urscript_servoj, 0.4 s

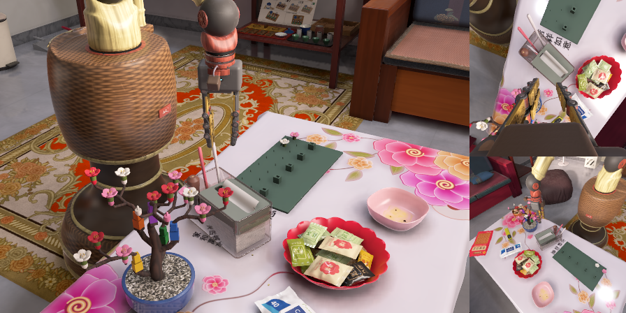R joints 25 20 33 86 0 41 -139, 558 -249 308, 0 0 -100, 92 40 0, 39. Torso joints 68. Base. Camera 1082 -1112 855, -42 75 -51, 87 49 -1
servoj([0.4438, 0.3476, 0.5755, 1.5087, 0.0050, 0.7092, -2.4326])
rq_move(180)
set_torso([0.068])
set_base([0.000, 0.000, 0.0000])

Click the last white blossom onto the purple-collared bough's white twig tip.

servoj([0.2909, 0.3019, 0.6413, 1.6043, 0.0076, 0.6003, -2.2586])
set_base([0.000, 0.000, 0.0001])
